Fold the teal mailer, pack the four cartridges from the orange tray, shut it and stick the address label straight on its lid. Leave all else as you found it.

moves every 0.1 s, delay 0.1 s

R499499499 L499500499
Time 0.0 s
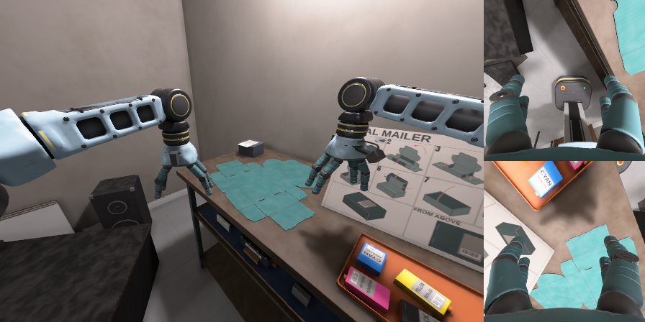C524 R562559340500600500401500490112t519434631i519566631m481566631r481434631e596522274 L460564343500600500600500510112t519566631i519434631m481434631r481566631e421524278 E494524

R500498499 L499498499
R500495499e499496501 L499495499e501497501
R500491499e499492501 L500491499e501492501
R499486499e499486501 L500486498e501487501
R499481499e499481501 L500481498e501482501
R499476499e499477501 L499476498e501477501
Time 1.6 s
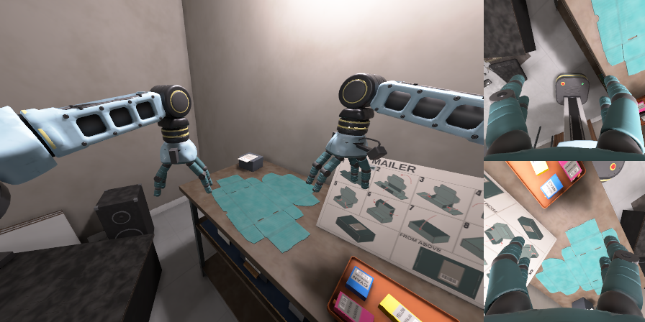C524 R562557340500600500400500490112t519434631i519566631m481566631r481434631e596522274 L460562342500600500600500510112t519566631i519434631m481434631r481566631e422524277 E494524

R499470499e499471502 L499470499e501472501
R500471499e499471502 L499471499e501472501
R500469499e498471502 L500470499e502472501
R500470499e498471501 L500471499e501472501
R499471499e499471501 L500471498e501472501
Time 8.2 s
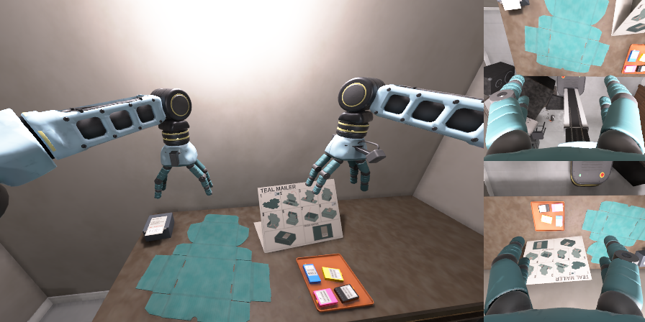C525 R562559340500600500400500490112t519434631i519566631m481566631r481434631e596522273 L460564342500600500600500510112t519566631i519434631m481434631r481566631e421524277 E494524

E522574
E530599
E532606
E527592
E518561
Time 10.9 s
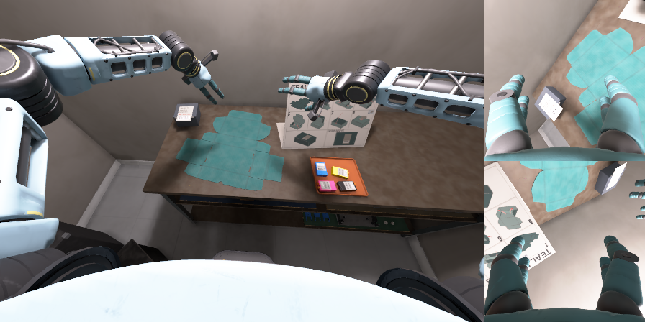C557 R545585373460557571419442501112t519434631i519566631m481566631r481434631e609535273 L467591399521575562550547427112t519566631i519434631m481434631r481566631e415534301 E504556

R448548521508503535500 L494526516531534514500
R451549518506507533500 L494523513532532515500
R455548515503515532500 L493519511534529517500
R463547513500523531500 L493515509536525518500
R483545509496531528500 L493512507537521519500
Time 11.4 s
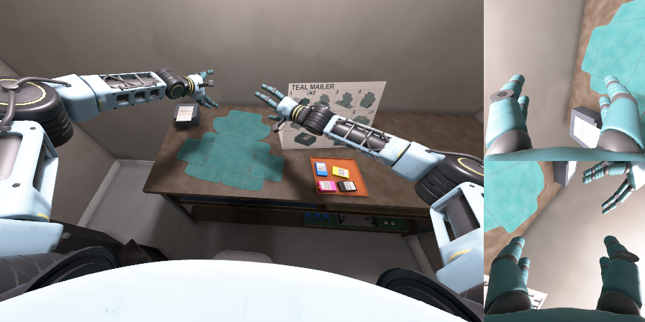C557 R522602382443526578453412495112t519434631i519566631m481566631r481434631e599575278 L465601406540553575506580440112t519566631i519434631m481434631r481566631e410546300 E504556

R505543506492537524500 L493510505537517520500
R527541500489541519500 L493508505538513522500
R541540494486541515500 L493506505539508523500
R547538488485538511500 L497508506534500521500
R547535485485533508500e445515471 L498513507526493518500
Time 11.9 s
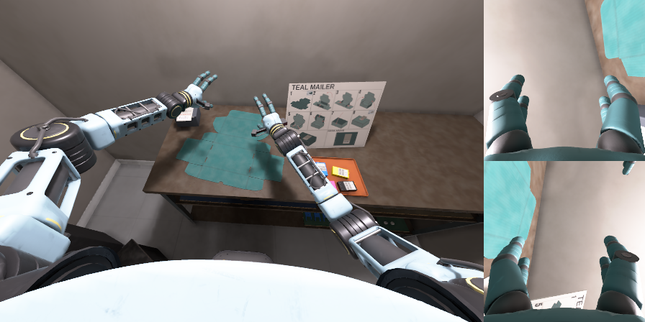C557 R522616386474519595485402516112t519434631i519566631m481566631r481434631e566610263 L463604410549525584471595488112t519566631i519434631m481434631r481566631e408566297 E504556

R543531482486529505500e459508478 L487525505511486509500
R540528479487526504500e468504482 L473537499493483498500
R536526477488523503500e473502484 L462545492481484489500e527547475
R533524475488521502500e480502487 L459546486476486485500e516533478
R526529479490516501500e493502492 L462543483477488485500e507522483
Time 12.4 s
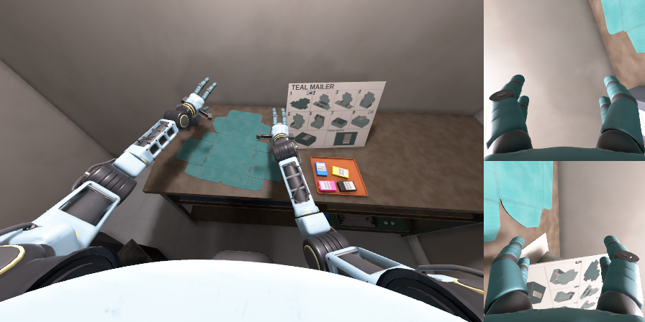C557 R539628379508536593503407536112t519434631i519566631m481566631r481434631e550614253 L457613412535519592461592496112t519566631i519434631m481434631r481566631e418592288 E504556

R517538486e500501496 L467539481479490486500e501514486
R509541493e502500500 L471535481481491488500e497510488
R503537496e499499501 L474533480483491489500
R501525497e498499501 L480536483487493491500
Re498499501 L488542488
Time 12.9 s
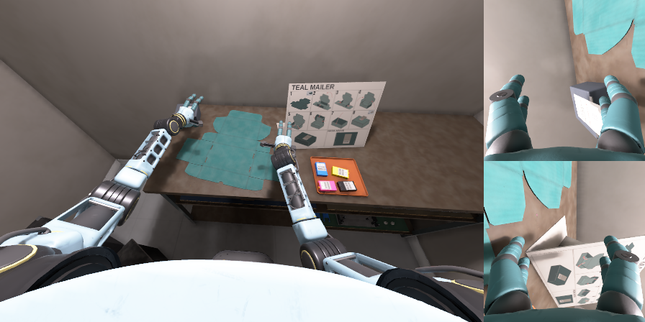C557 R546642375520544588509410543112t519434631i519566631m481566631r481434631e549615251 L444629405528539588481592465112t519566631i519434631m481434631r481566631e418599281 E504556

L495542493
L499536497
L499524498
hold
hold
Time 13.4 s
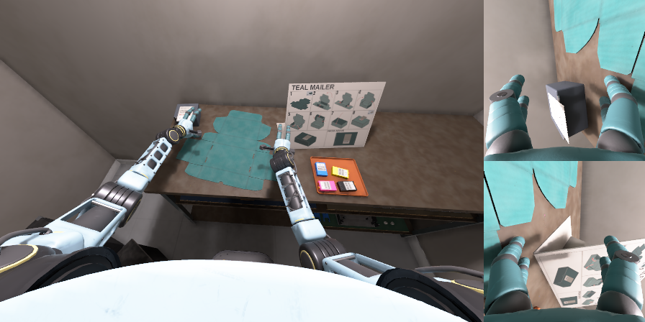C557 R546646374520544588509410543112t519434631i519566631m481566631r481434631e548615250 L441644403527543586487590459112t519566631i519434631m481434631r481566631e420599282 E504556

R501500499500501500500 L500501498
hold
hold
Lt500502499r500502499
L501500499r500503499
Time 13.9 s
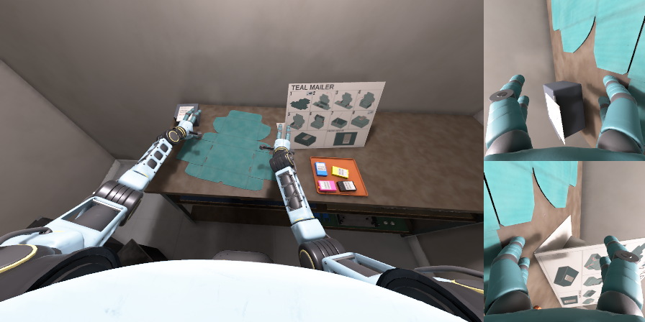C557 R546646374521544587510410543112t519434631i519566631m481566631r481434631e548615251 L440646403527544586487590458112t519564632i519434631m481434631r481564632e420599282 E504556

R498501498t500499500 L499501497t500503499
R494502495500499500500 L495502493
R494502489 L494503483500499500500r500504499
R497502482500497500500t500498499 L497503472499498500500t500504498r500505498
R504501476500497500500t500496498r500497499 L502502461499497500500
R509501471500495500500 L506502454500496500500t500507498r500508497
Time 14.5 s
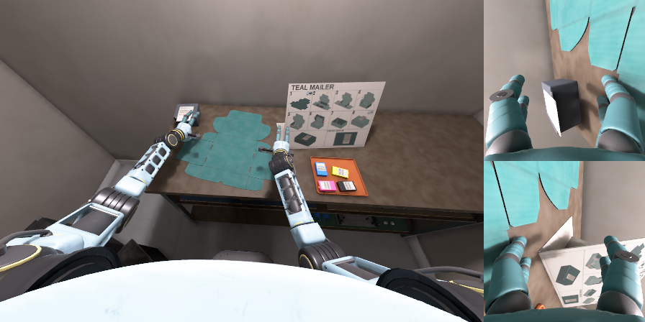C557 R544646371519544588509410543112t518437632i519566631m481566631r481436632e547615248 L439646398526544586488590458112t519562632i519434631m481434631r481562633e418601278 E504556

R514501467500494500500t500495498 L509501446500494500500t500508497r500509496
R516501464500493500500t500495498r500496498 L510501439500493500500r500509496
R517502461500493500500r500496498 L510502433500492501500t500508497r500509496
R517501459500493500500t500495498r500495498 L510502430500491501500t500508497r500510496
R516501460500493500500e537499462 L509502432500491500500t500508496
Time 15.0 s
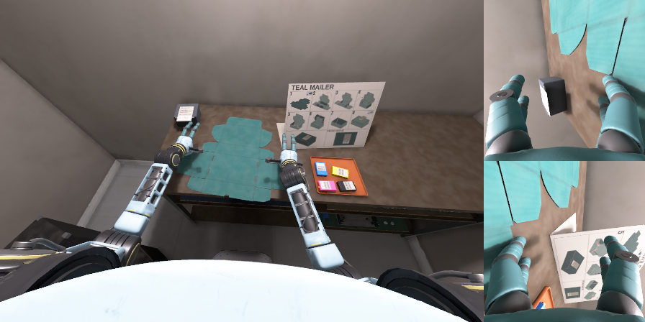C557 R549646359512544589506410543112t519436632i519566631m481566631r481436632e556618236 L443646377520544588491590457112t518564632i519434631m481434631r481564632e420613256 E504556

R515502462500493500500t500494497r500495498 L509502437499492500500t500509496r500509496
R513502467500494500500r500495498 L508503445499493500500r500509496
R511502472500495499500r500495498 L507503454499494500500r500509495
R508502480500496499500 L505503465r500509496
Rt500494498r500494498 Lt501508496
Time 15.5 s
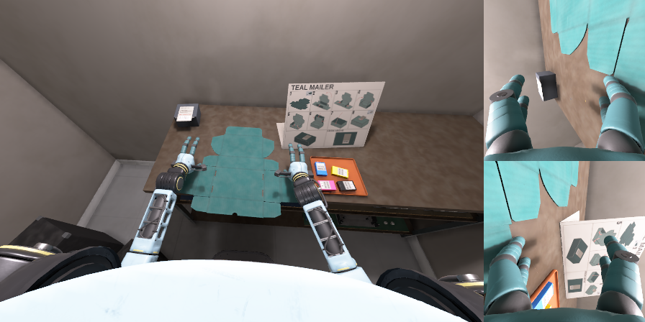C557 R554646346505543590503410543112t519435631i519566631m481566631r481435631e568617223 L446646356511544589494590457112t518565631i519434631m481434631r481566631e431618232 E504556

R502502494
hold
Rr500494497
R500502498499500500500
hold
Rr500493497
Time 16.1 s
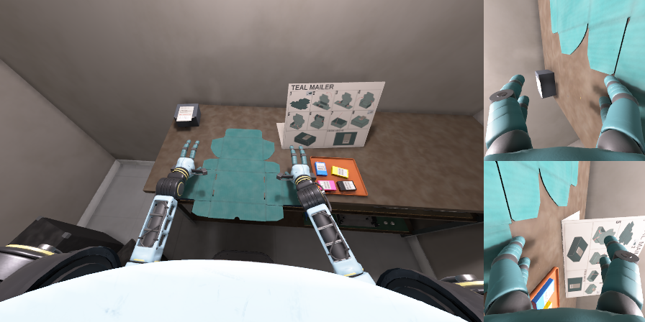C557 R555646344503543590502410543112t519435631i519566631m481566631r481435631e571616221 L446646352510544589495590457112t519566631i519434631m481434631r481566631e434617227 E504556

Rt499494497
R500498500 L500498499
R500490503t499496498i500499500m500499500r500496498 L500491501t501506497i500501500m500501500r500507496
R489486507494497501500t500505500i500495500m500495500r500504500 L501480492503499495500t500496502i500507503m500507503r500495502e502498490
R470486510485491502500t500509501i500494500m500494500r500508501 L501470476508499488500t500484505i500520505m500520505r500479506e496492470
R451491512478485503500t501515501i500488500m500488500r500515501 L503460460518497483500t500472507i500537505m500537505r500460507
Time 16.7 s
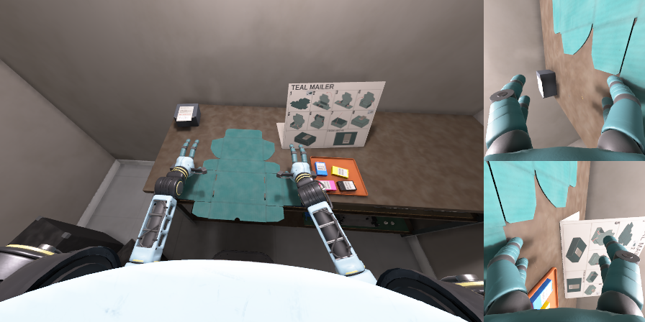C557 R553643345502546589502411546112t518434630i519563631m481563631r481434630e572616221 L446642351511543590497590457112t519567630i519437632m481437632r481567630e434617226 E504556

R438498513474482504500t500508502i500490502m500490502r500511503 L503453452528493483500t500465503i500551499m500551499r500446500
R432504514473479505500t500516503i500477503m500477503r500524503 L504449448536489485500t500504497i500491496m500491496r500507496
R430507516474478507500t500506500i500493499m500493499r500508499 L505449446540486487500t500506495i500485494m500485494r500513494
R430508516475477509500t500508499i500494498m500494498r500506498 L508452442541486487500t500508496i500483495m500483495r500516495
R429508516476476511500t500505498i500497497m500497497r500503497 L513458438539488486500t500498498i500493496m500493496r500507497
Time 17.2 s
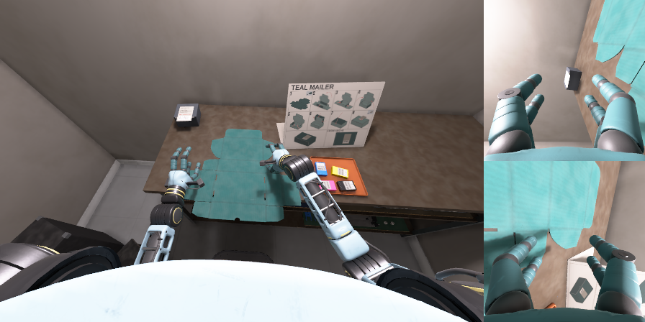C557 R529644351480572567493431572077t518452632i519545633m481545633r481455633e574615243 L448624333506504600519598495079t519550632i519455634m481455634r481545633e438610205 E504556

R429509514477474513500t500509499i500492499m500492499r500509499 L519465434536493484500t500494499i500502498m500502498r500500498
R429509512478472515500t500511500i500489500m500489500r500511500 L524472432533498482500i500504499m500504499r500496499
R432512508479471517500t500512500i500488500m500488500r500512500 L530480432529505479500t500499500i500501500m500501500r500499500
R436515505481470520500t500512500i500488500m500488500r500512500 L535487433526512477500t500491500i500515500m500515500r500485500
R450517502485476518500t500509500 L539496435522520475500t500494500i500506500m500506500r500494500
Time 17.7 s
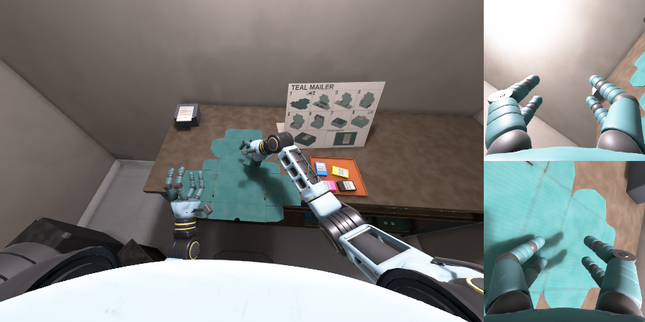C557 R502650356449580530475452584052t518466631i519534631m481534631r481465631e563608267 L456611309495462592541584537072t519544631i519456631m481456631r481544631e441600192 E504556

R468516499491484513500t500509498i500486497m500486497r500515497 L542505437517527474500i500508500m500508500r500491500
R485515498t500504500i500495500m500495500r500505500 L543515443511533473500t500486498i500520496m500520496r500480496
R495514498t500510497i500485496m500485496r500514496 L543525449504537473500t500494500i500505500m500505500r500494500
R499511499t500518495i500475491m500475491r500525491 L541535458497539474500t500495500i500505500m500505500r500495500
Rt500499501i500503501m500503501r500495502 L537544467490540477500t500496501i500501501m500501501r500499501
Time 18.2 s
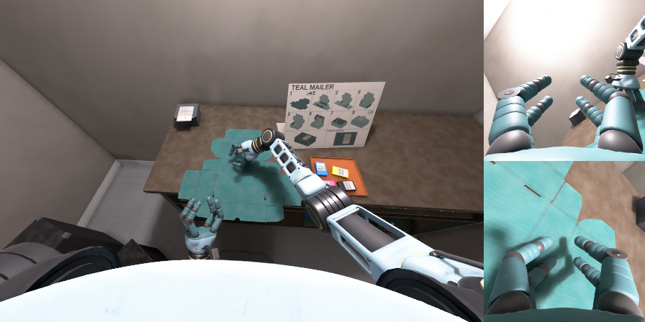C557 R492655356434574511466457584024t518479630i519519629m481519629r481482629e553600278 L472615286511446584579556526041t519530630i519473630m481473630r481527630e430598192 E504556

L531552477483539480500i500504501m500504501r500496501
Rr500484505 L526559483477538483500t500495500
Rt500495501r500483505 L520563489474533486500t500496499i500506499m500506499r500494499
Rr500481505 L513564495472528489500t500490498i500514496m500514496r500486496
Rr500478505 L507562499472522493500t500499500i500501500m500501500r500499500
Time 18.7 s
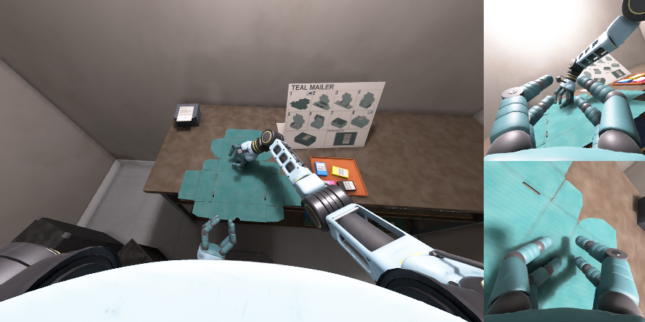C557 R491656356434574512466457583033t518475631i519524631m481524631r481488627e552599279 L484637278540461583590532472032t519525631i519477631m481477631r481523631e420603201 E504556

Rr500475505 L501559502472518495500t500501501i500497501m500497501r500503501
Rr500473505 L497556503473514497500r500507502
Rr500471505 L493552504474510498500
Rr500469505 L491549505476507499500
Rr500468505 L489546506477505500500
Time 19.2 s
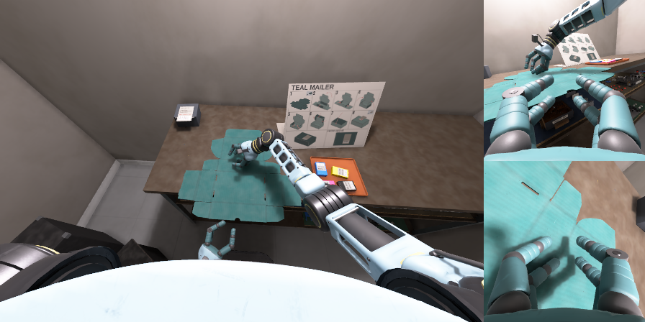C557 R491656356434574512466456583034t518475631i519525631m481525631r481485628e552599279 L484660280556487582583511445031t519524631i519477631m481477631r481523631e415606209 E504556

Rr500466504 L490537505482503501500i500499500m500499500
Rr500464504 L493523503
R501506496r500463503
Rr500461503 L499503500498500500500
Rr500459502
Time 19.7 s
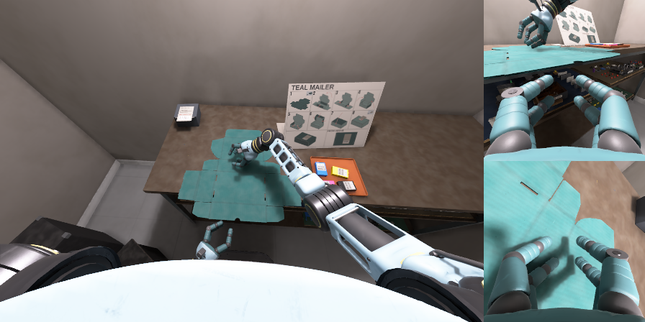C557 R491655357434574512466456583034t518475631i519525631m481525631r481483629e552599279 L481671281559503581581500441032t519524631i519476631m481476631r481524631e413607213 E504556

Rr500458502
Rr500456501
R501507494 L506499505
R501508492r500455500 L515499513
R501509492498499500500r500455499 L518499522
R501509493r500455499 L514499529
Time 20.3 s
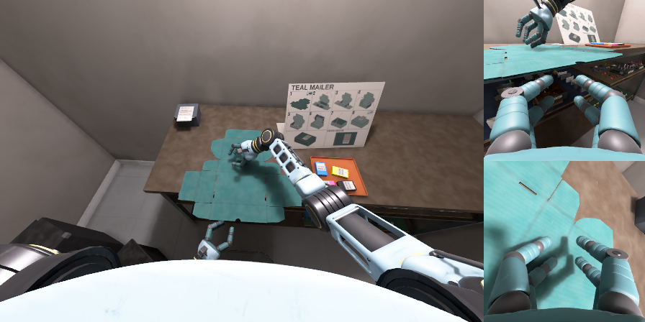C557 R491655356434574513466456583034t518475631i519525631m481525631r481480630e553599279 L483671284559503581581500441032t519524631i519476631m481476631r481524631e414608214 E504556

Rr500455499 L508488527
Rr500454498 L503470519
L501453512
Rr500453498 L501443510500499500500
Rr500453498 L501440514
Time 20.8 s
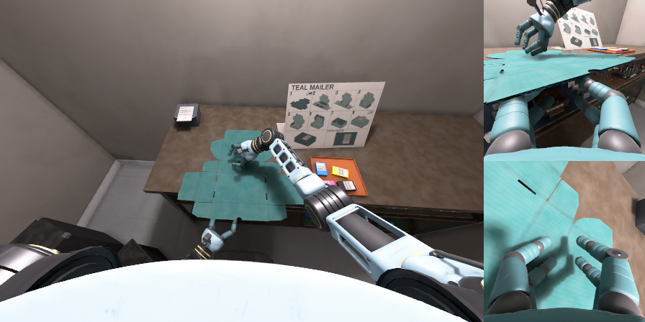C557 R491655356434574512465456583034t518475631i519525631m481525631r481480629e553599279 L486663292559503581581500441032t519524631i519476631m481476631r481524631e413608214 E504556

L501440520
Rr500452497 L502443526501500500500
R501510495498501500500 L502445532
Rr500451497 L503450538
L503454543i500498501
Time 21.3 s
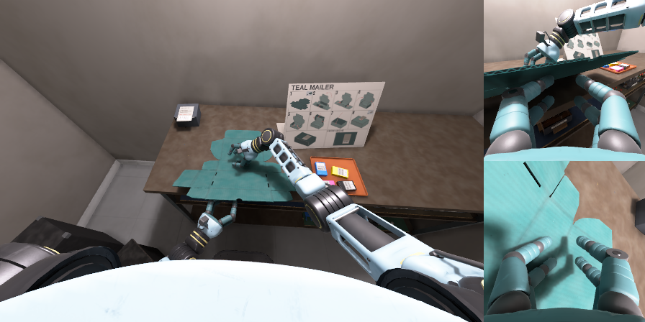C557 R491655356434574512465456583034t518475631i519525631m481525631r481480629e553599279 L487640301558504581581500442031t519524631i519477631m481476631r481524631e407602209 E504556

L503464537i500497501
L502478524
L501497502
L499515480i500497501
L499531466e496492489
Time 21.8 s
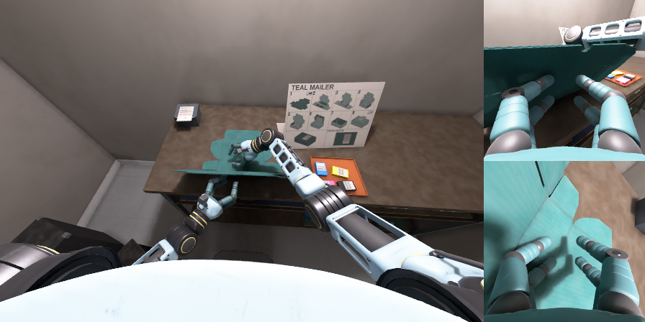C557 R491655356434574512465456583034t518475631i519525631m481525631r481480629e552599279 L487630310558503581581500442031t519524631i519477631m481476631r481524631e409604211 E504556

L498541460i500497500
L499547462i500497500
L499552465
L500555471
L500558477
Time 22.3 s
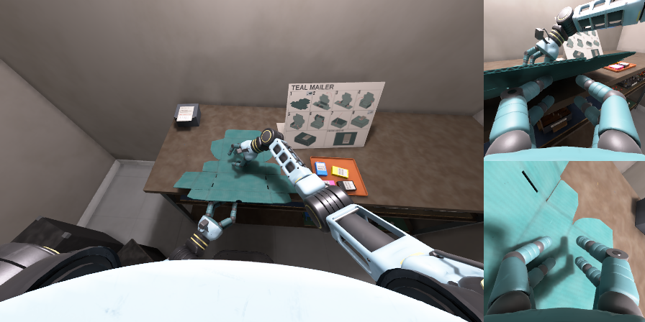C557 R491655356434574512465456583034t518475631i519525631m481525631r481478629e553599279 L486647297558503581581500442033t519524631i519475631m481476631r481524631e408602209 E504556

R502499495 L501560484
R502483495 L501561490
R503475493503494500500r500456497 L501550495i500501500
R505476491511485499500r500467496 L501531498i500502500
R509481487519475499500r500488498
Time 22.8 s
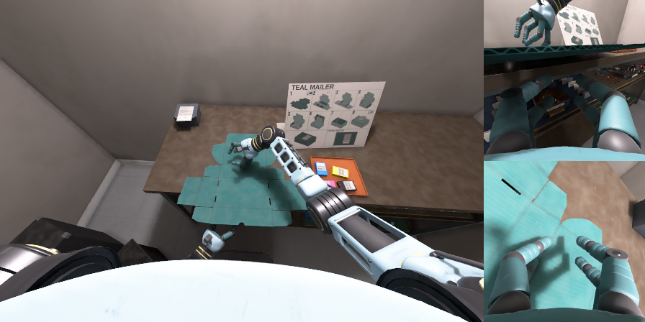C557 R491650354434575511463456582034t518475631i519525631m481525631r481442629e554600277 L486669291558502581581500442034t519524631i519474631m481476631r481524631e415609215 E504556

R513487479524469498500r500526504
R517492472526467498500r500536504 L500501498
R518495466526466497500r500534502
R517497463526466497500r500521499
R514498460526465497500
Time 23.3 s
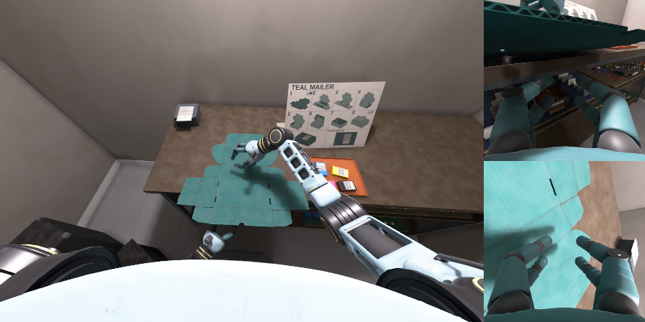C557 R497646346433574508435437543034t518475631i519525631m481525631r481468632e563605272 L486671291558503581581500442032t519524631i519476631m481476631r481524631e416610216 E504556

R509503460521471498500
R504511461515480499500
R501520468507489499500
R500527479503495500500
R500528489
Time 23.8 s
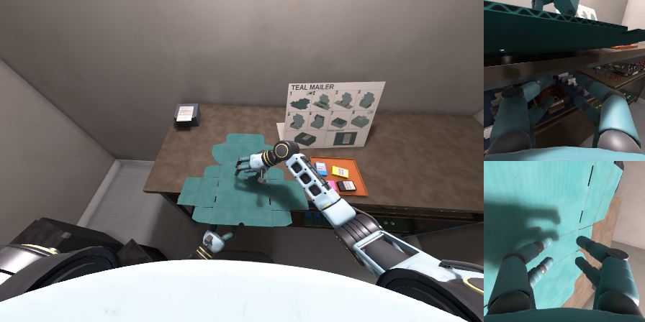C557 R499649332433575505426433506034t518475631i519525631m481525631r481474631e572609262 L486671291558503581581500442032t519524631i519476631m481476631r481524631e416610217 E504556

R500524496
R500518498
R500514499
R500511498
Rr500495502
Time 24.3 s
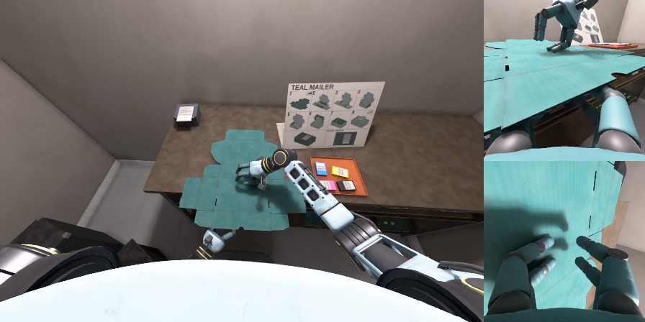C557 R499656330433574504426433504030t518479630i519525631m481525631r481480629e571611261 L486671291558503581581500442032t519524631i519476631m481476631r481524631e416610217 E504556

Rt500494501r500492502
Rt500492502r500490503
R498506499t500491502r500488503
Rt500490503r500487504
Rt500489503r500486504
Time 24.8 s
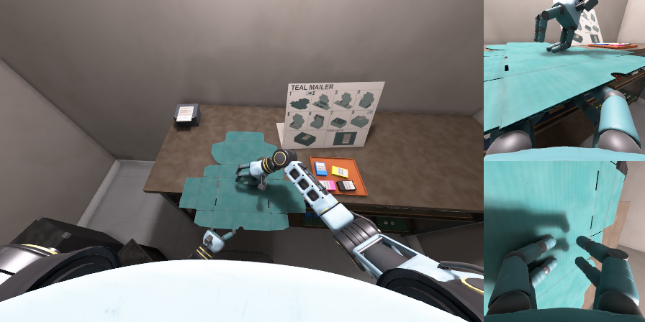C557 R499657331433574504426433504028t518481629i519525631m481525631r481481629e571611261 L486671291558503581581500442032t519524631i519476631m481476631r481524631e416610217 E504556

Rt500488503r500485503
Rt500487503r500484503
Rt500486503r500483503
R498507501t500485503r500482503
R498508503t500485503r500482503
R498508508500501500500t500484503r500481503
